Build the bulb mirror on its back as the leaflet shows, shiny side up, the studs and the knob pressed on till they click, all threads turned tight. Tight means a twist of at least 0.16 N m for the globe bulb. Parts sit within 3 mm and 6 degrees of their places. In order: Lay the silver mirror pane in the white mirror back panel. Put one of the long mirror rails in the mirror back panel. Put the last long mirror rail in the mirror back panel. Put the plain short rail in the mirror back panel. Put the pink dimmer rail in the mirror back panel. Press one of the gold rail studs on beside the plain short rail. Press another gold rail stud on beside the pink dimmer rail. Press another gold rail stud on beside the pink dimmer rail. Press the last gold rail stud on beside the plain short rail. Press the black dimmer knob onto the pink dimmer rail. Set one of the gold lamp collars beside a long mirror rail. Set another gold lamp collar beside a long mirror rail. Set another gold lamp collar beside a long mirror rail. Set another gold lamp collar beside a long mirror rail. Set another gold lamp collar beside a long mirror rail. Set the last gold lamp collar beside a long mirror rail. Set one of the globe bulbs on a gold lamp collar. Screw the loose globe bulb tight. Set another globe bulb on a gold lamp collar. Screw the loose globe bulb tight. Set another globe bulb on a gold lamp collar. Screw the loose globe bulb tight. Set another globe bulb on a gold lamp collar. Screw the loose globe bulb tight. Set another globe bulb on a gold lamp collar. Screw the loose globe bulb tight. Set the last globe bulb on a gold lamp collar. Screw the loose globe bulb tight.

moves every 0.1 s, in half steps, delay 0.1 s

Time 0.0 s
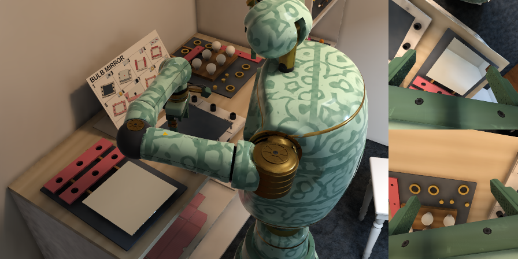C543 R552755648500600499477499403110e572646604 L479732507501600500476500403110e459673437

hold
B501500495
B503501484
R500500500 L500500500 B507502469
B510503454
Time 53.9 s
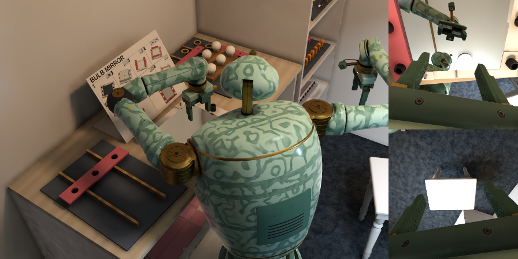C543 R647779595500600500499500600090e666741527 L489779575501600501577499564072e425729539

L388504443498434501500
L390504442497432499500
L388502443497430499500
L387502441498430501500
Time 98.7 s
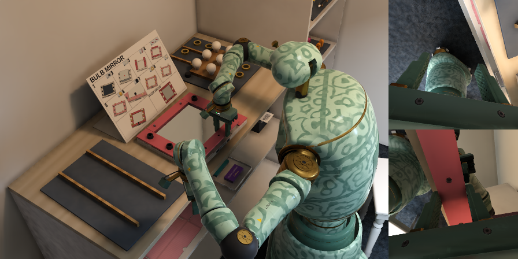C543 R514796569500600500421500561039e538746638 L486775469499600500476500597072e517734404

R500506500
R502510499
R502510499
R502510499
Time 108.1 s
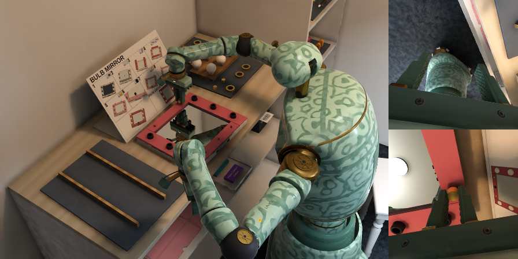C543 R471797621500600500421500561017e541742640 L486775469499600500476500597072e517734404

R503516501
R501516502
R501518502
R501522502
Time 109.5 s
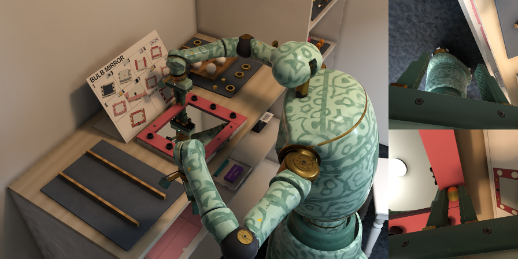C543 R471799621499600500421499561017e541744641 L486775469499600500476500597072e517734404

hold
hold
R502498499500500500500
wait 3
R503498501500500500513
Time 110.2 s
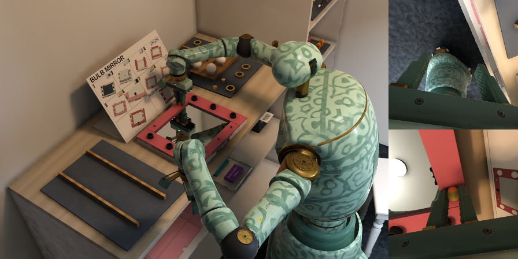C543 R471799621499600500421499562017e542744641 L486775469499600500476500597072e517734404

R503496501499500498500
R501494502
hold
hold
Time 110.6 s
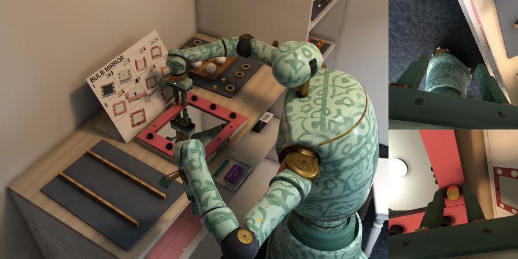C543 R471799621500600500421500562030e541744641 L486775469499600500476500597072e517734404

hold
R503492501
R504478502
R515468512
R540472534
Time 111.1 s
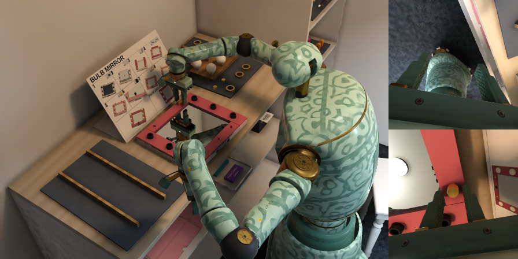C543 R472797622500600500421500562030e542743641 L486775469499600500476500597072e517734404

R567482554
R584490570
R591496577
R592500579
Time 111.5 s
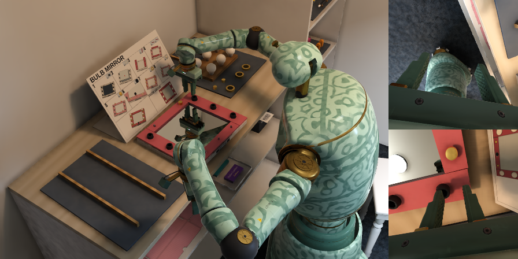C543 R484792632500600500421500562030e554740650 L486775469499600500476500597072e517734404

R588500577
R578500567
R566500556
R548498538
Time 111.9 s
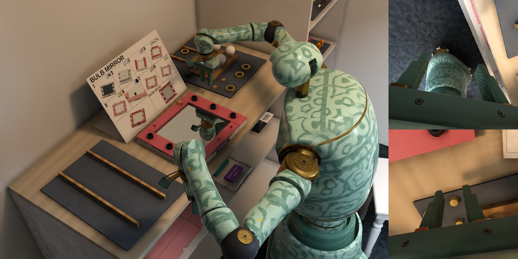C543 R502793648500600500421500562030e574740659 L486775469499600500476500597072e517734404

R530498526
R520500516
R511500510
hold
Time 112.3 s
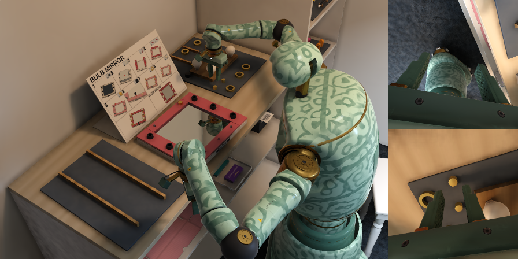C543 R509793654500600500421500562030e581740660 L486775469499600500476500597072e517734404

hold
hold
hold
R501512497
R500528496
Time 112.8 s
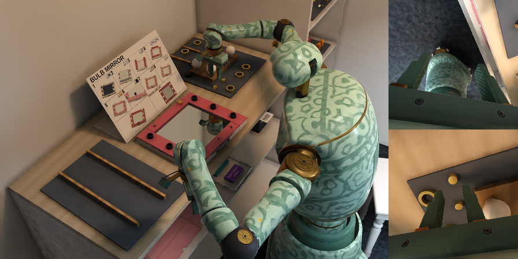C543 R510793655500600500421500562030e582740661 L486775469499600500476500597072e517734404

R500540496
R500544496
R501540497
R500532500
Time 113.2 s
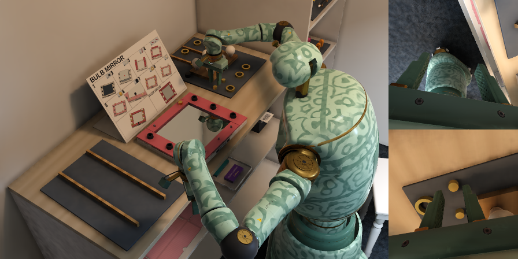C543 R509800654500600500421501561030e581743660 L486775469499600500476500597072e517734404

R500522500
R500514500
hold
hold
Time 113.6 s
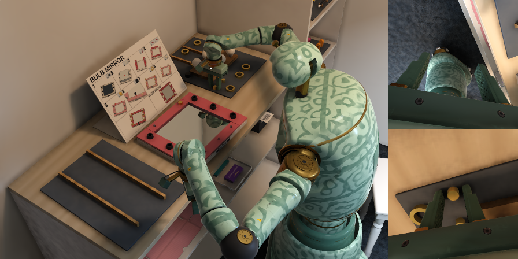C543 R509806654500600499421501561030e581745660 L486775469499600500476500597072e517734404

hold
hold
R502498499502500499470
hold
hold
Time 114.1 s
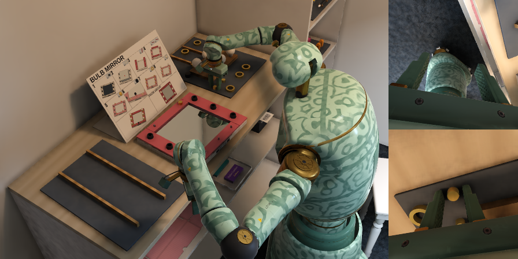C543 R509806654501600500421501562018e581745660 L486775469499600500476500597072e517734404

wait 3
R500496500
R500482500
R501464497
R500446486
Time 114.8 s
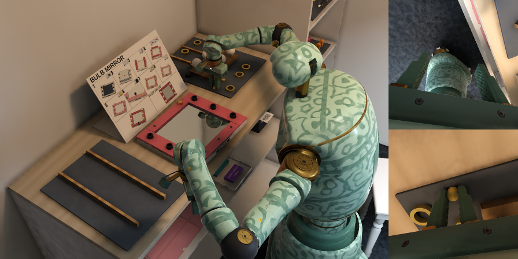C543 R509805654501600500421500561016e581744660 L486775469499600500476500597072e517734404

R498436466
R492452432500500500500
R488476401
R487492385
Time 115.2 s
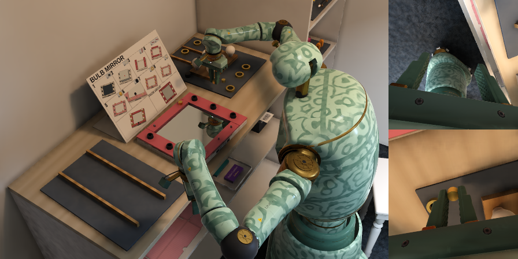C543 R508793646500600501421500562016e579741660 L486775469499600500476500597072e517734404

R486498376
R484500378
R484500378
R487500378
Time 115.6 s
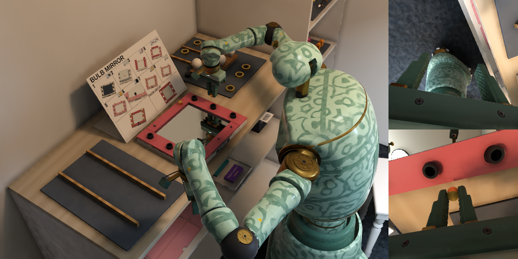C543 R505792621500600501421500562016e568742657 L486775469499600500476500597072e517734404

R486498376
R486498376
R486498376500500500500
R486500376
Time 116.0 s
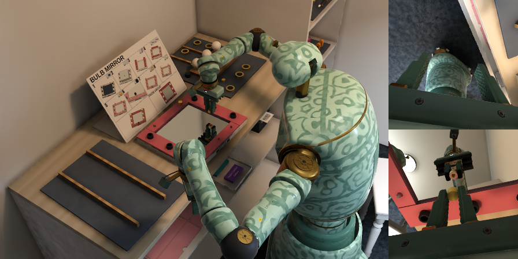C543 R503792595500600501421500562016e551743648 L486775469499600500476500597072e517734404

R484500378
R485498379
R487498385
R490500402
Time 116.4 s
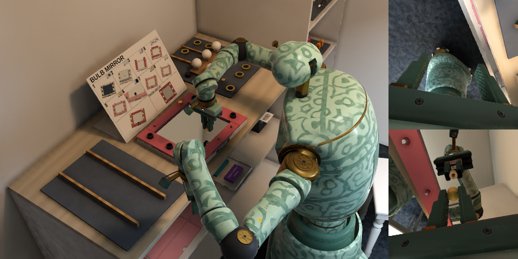C543 R500792569500600501421500562016e533744632 L486775469499600500476500597072e517734404

R491500423
R495500447
R496498464
R498498478
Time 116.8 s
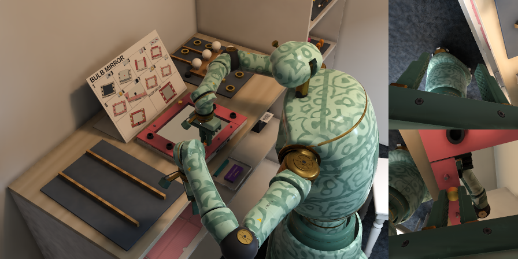C543 R498792551500600501421500562016e525744618 L486775468499600500476500597072e517734404

R498498485
R499500491
hold
hold
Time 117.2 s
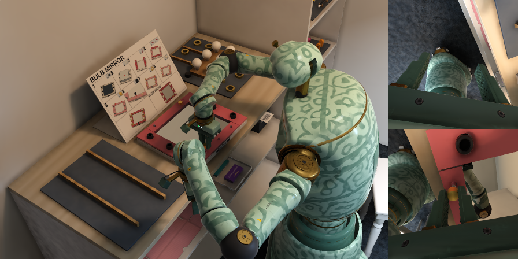C543 R497792548500600501421500562016e523744615 L486775468499600500476500597072e517734404

hold
R499512503
R499524503
R498528501
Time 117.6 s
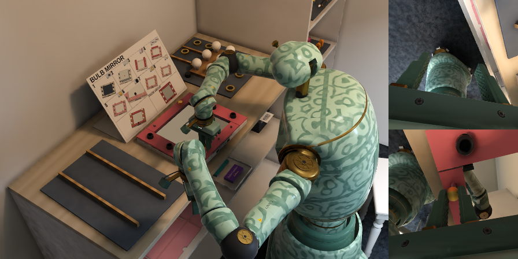C543 R497794548500600501421500562016e523745615 L486775468499600500476500597072e517734404

R500524500
R502522499
R501518502
R501514502
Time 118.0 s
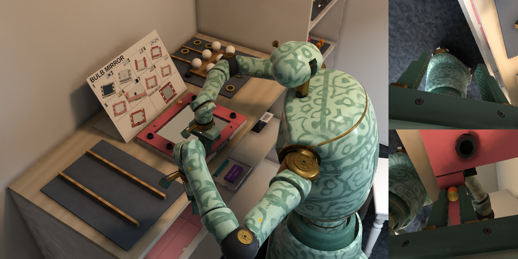C543 R497799548500600500421500562016e523748615 L486775468499600500476500597072e517734404

R501516502
R501518502
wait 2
R500512500
R500510500
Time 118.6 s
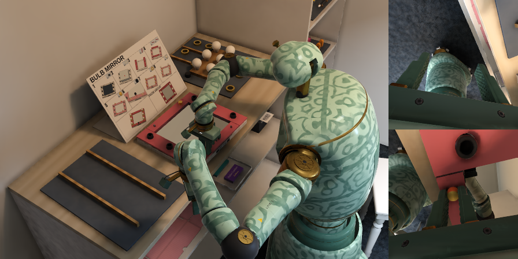C543 R497800548499600500421500562016e524749615 L487775468499600500476500597072e517734404

R500506500
R500502500
R500498500
R500496500
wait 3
R502498499
hold
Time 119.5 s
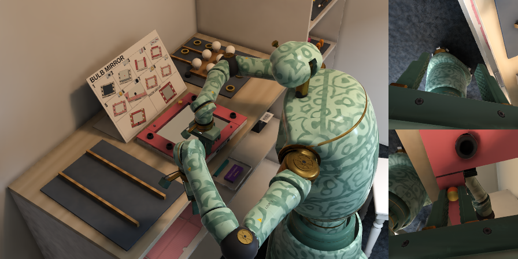C543 R497800548500600501421499562016e523748615 L486775469499600500476500597072e517734404

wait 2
R500498500500500500514
R500496500
R500496500
hold
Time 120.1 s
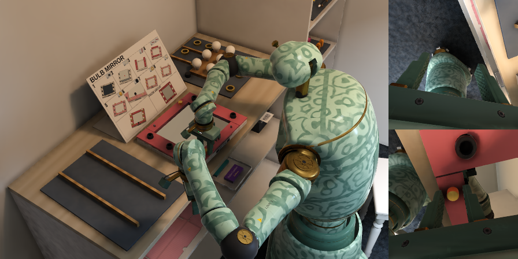C543 R497799548500600501421499562030e523748615 L486775468499600500476500597072e517734404

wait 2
R501492502
R502476506
R505466523
R513472558
